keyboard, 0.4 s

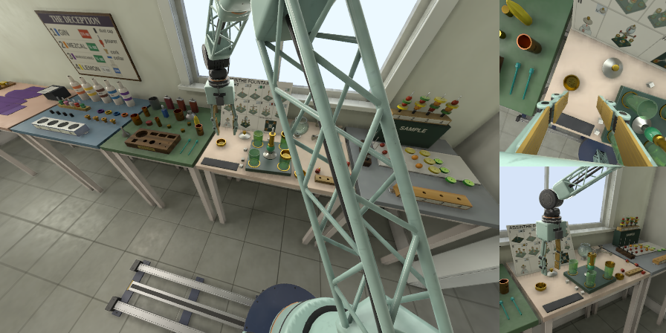R -126 535 733, 1 100 -1, 100 -1 2, 76. Base. Camera 660, 0 75 66, 100 0 0

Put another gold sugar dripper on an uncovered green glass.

> a34 f44 w20
